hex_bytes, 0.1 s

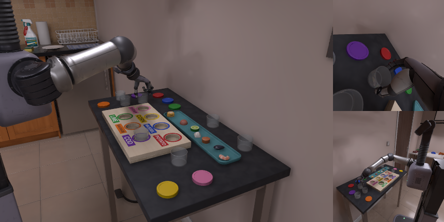R -124 433 1213, 0 100 -1, 81 0 59, 57, tips 13 5 105, 20 74 105, 5 74 105, -9 33 56. Base. Camera 1336, -1 40 92, 100 2 0

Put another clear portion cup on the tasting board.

8007FF8148008008006607FF81C8008007DF8008007DF800800800800800800800
